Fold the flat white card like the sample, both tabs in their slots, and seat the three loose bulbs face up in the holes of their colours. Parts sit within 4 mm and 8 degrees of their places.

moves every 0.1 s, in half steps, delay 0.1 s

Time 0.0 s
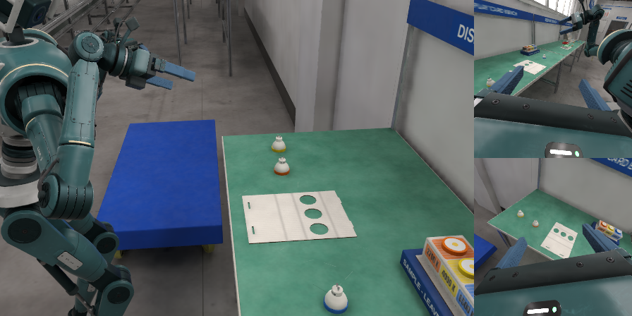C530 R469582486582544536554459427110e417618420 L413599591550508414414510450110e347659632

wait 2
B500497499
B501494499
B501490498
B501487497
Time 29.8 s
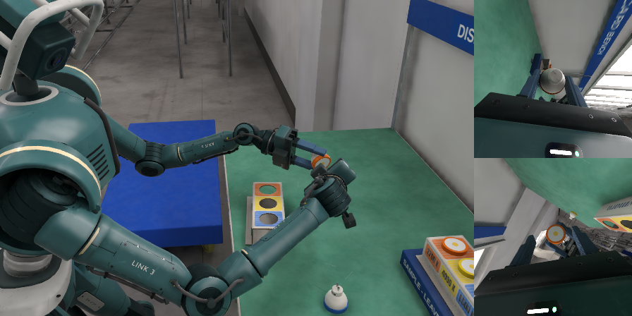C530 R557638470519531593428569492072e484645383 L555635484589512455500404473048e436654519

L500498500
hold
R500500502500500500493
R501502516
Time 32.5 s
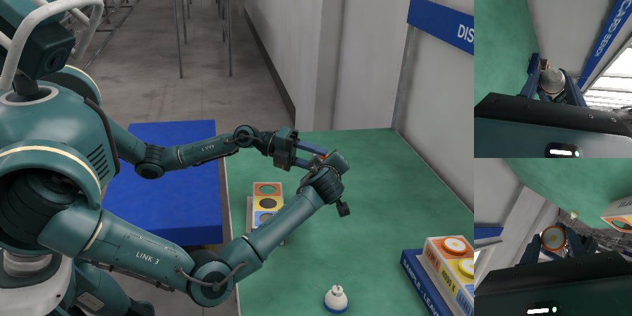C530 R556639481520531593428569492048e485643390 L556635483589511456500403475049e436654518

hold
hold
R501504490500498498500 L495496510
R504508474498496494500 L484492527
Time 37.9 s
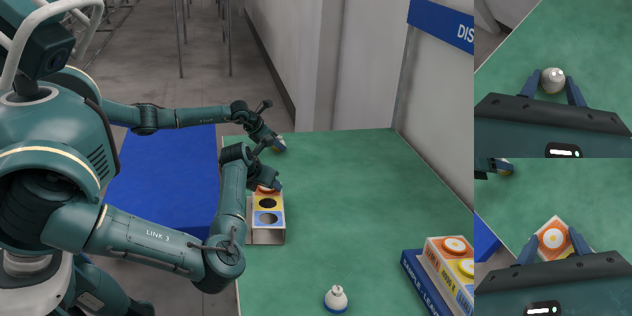C530 R522660495540572557582500442061e490636392 L538671579565570529540500408048e428635549

R521430483516516529500 L508408465488502495500
R530450476525524544500 L515424431475502490500
R536474471530530554500 L521450398463504485500
R540488469532534560500 L525468376457506481500
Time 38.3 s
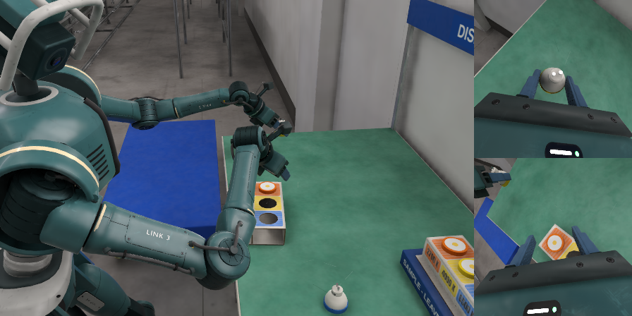C530 R527648492530572562570528434072e492632390 L540655568569570519539486409048e428631551

R540488469534534560500 L525474376454506479500
R540488469534534558500 L525474372452504479500
R542488469534534558500 L525474372452504479500
R542486469534534558500 L523474374454506479500
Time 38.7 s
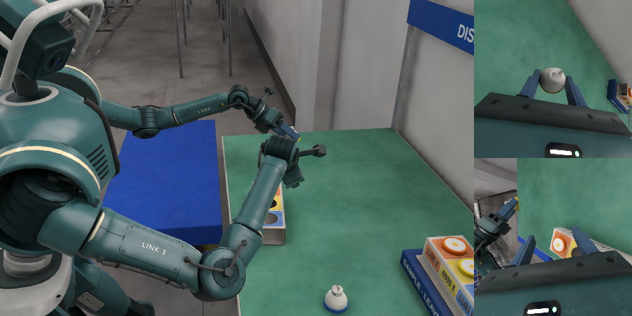C530 R535645485517565574532567433072e490637386 L545649542579561494531452418048e429636547

R542486469532534560500 L523472376454506479500
R544484469532534560500 L523472374454506479500
R544484471534532558500 L523470376454504479500
R544486471534532558500e484520503 L522472378454504479500
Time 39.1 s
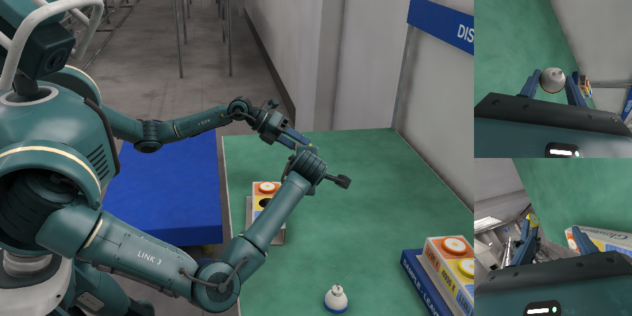C530 R544642479512552585484585450072e488640383 L550643516586543473519424438048e431644539

R544486469532534558500 L522470378454504479500
R542486471530532554500 L520472390461504481500
R540486471528528550500 L517476403465504482500
R533490478523522539500 L513482427473504488500
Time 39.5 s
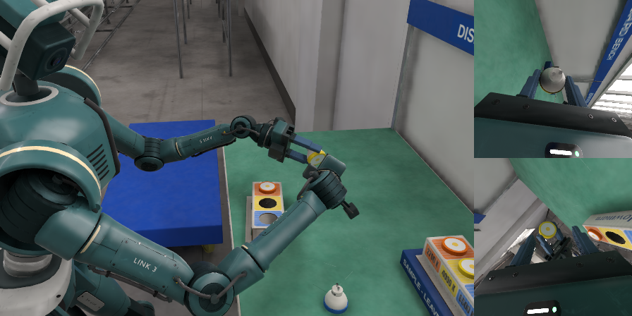C530 R553639472514536592441578479072e486643384 L554637492590520460505407464048e434652525

R521494486516516525500 L507488451481502491500
R510496495507508512500 L502492476490500495500
R504498498502502504500 L501498492496500498500
hold
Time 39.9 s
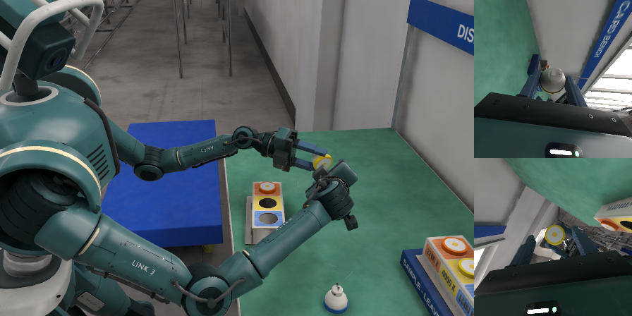C530 R557638469518529594428569492072e485645384 L555635483590510457499403475048e436655517

R500500500 L500500500
hold
R498500504500500500493
R499502518
R502504532
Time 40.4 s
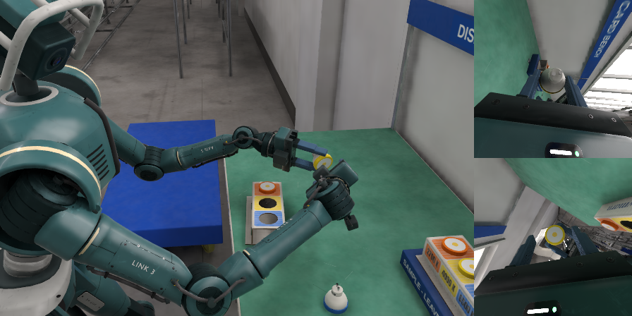C530 R557638470518529594428569492068e485645384 L555635483590510457499403475048e436655517

R501502542
R501502544
R497500538
R496498526
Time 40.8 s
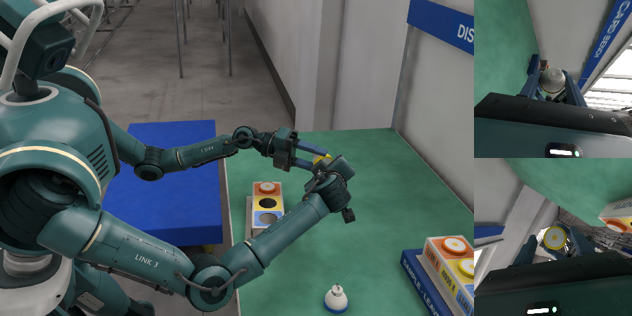C530 R557639479518529594428569492065e486642390 L555635483590510457500403475048e436655517

R497498514
hold
hold
R500500500500500500476
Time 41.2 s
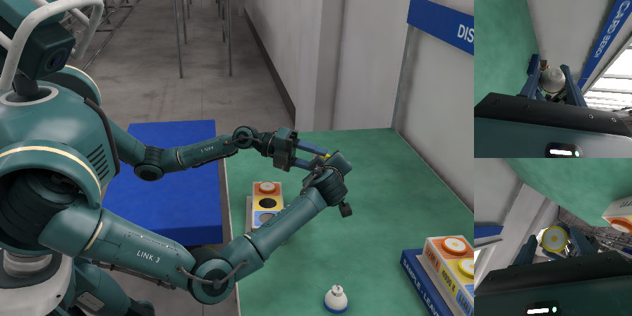C530 R557638481518529594428569492065e486642391 L555635483590510457499403475048e436655517

hold
hold
hold
hold
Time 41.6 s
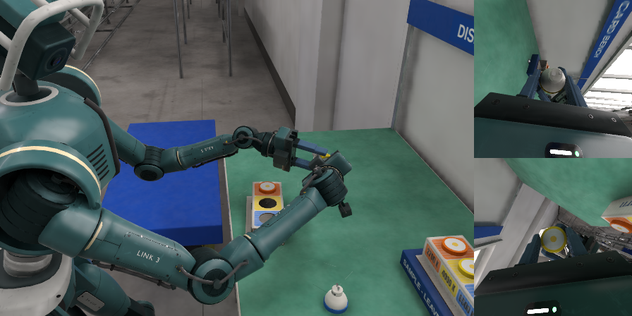C530 R557639481518529594428568492049e486642391 L556634483590510457499403475048e436655517

hold
R500500500500500500492 L498502500
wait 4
R502498500
hold
hold
L498502500500502500518
hold
hold
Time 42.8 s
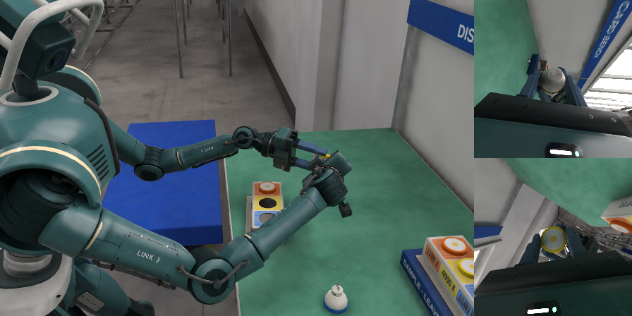C530 R557639481518529594428569492048e486642391 L556635483590510457499403475052e436655517

L500498500
hold
hold
R501504490498500498500 L498498504
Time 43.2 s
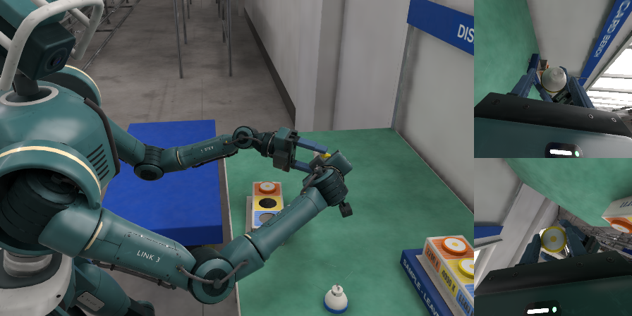C530 R557638481518529594428569492048e486642391 L555635483590510457499403475066e436655517

R504508470496498494500 L495496512
R493512462491490483500 L489494521
R470510474480478465500 L484492527
R453510485471472452500 L480490533
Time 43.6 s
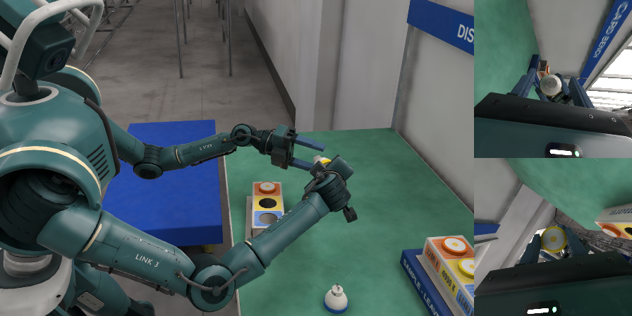C530 R556640476516533593434574485048e486643388 L554634486590510457499403475066e435655519

R447506490468470446500 L479490540
R445508492468468446500e500500474 L481490537
R445506494468468446500e502496478 L484492531
R445508494466468446500e504494476 L488492525
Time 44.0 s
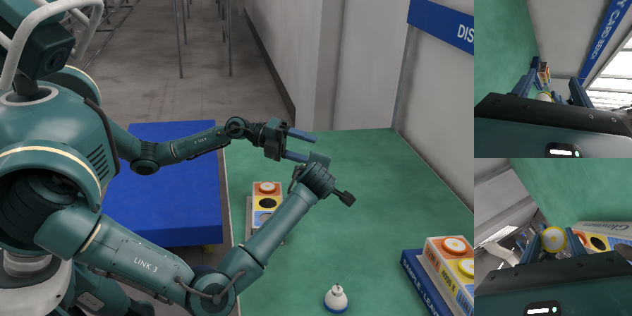C530 R545642474512549586473585455048e486643381 L550632493590510457499403475066e431655524

R447506492466468446500 L489496521
R449506492468468448500 L493498513
R449506492468468448500
R447506492466468446500
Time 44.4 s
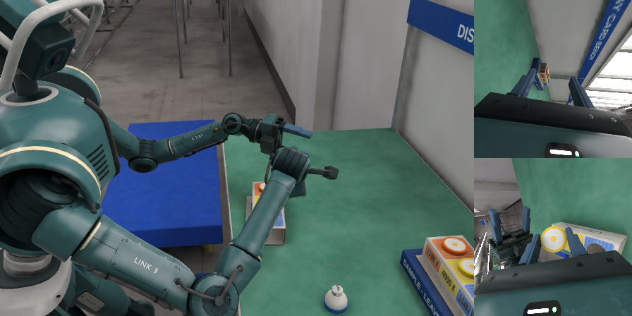C530 R534643472515564576517574435048e487641376 L548631497590510457499403475066e429654527

R449504490466468446500
R451502491466468446500
R453502491468470446500
R453502491468470448500
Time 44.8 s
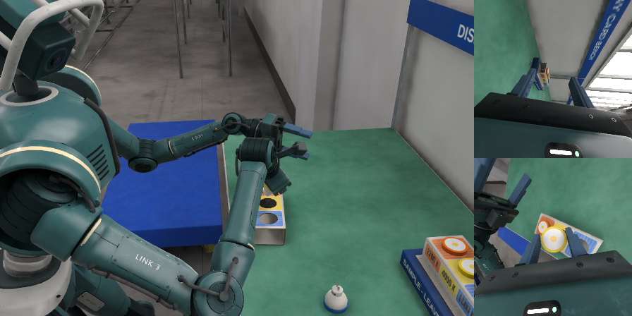C530 R523644471527573563557541429048e489637372 L548631497590510457499403475066e429654528

R457502493471472454500
R464500495475476462500
R474500496484484471500
R486500497491490483500
